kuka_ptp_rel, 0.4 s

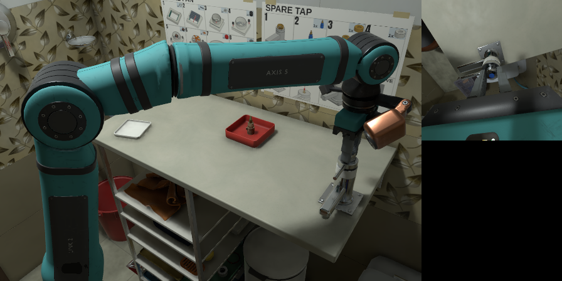R joints 57 8 88 0 85 56, 427 -571 141, 0 0 -100, 92 -39 0, 23. Camera -261 -525 629, 76 32 -56, 34 -94 -7

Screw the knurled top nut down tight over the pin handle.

PTP_REL {A1 0.05, A2 0.00, A3 0.01, A4 0.09, A5 -0.03, A6 44.82}
GRIP(0.0)
